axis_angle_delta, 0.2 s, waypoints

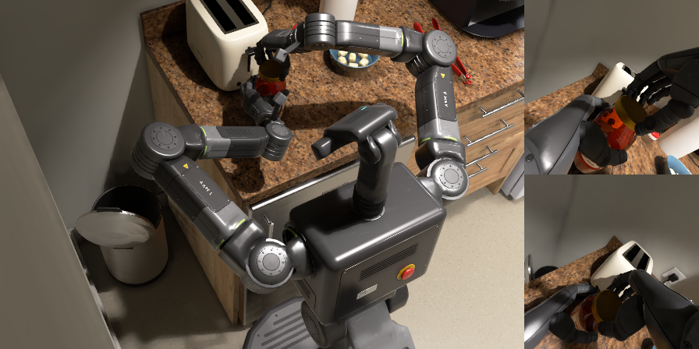R 524 -57 1098, 6 4 -100, 96 27 7, 59, tips 13 9 124, 21 83 125, 4 84 125, -12 76 122, -27 79 109. L 522 -58 1029, 54 -79 -29, -83 -56 1, 76, tips 15 -4 124, 21 -95 125, 4 -95 125, -12 -95 121, -27 -91 109. Camera -423 543 2217, 49 -31 -82, -48 -88 5

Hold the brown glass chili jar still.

right position: 0.0 0.0 -0.8; rotation: -0.39 0.47 0.79 4.6; gripper: 4.4; thumb: 0.7 3.8 -0.9; index: -0.2 -2.2 -0.3; middle: 0.0 -1.2 -0.2; ring: 0.0 -0.2 0.0; little: 0.0 0.0 0.0
left position: 0.0 0.0 0.0; rotation: 0.58 -0.22 0.78 0.9; gripper: 6.1; thumb: 0.1 -3.8 -0.6; index: -0.1 2.1 0.0; middle: 0.0 1.1 -0.1; ring: 0.0 0.6 0.0; little: 0.0 0.0 0.0
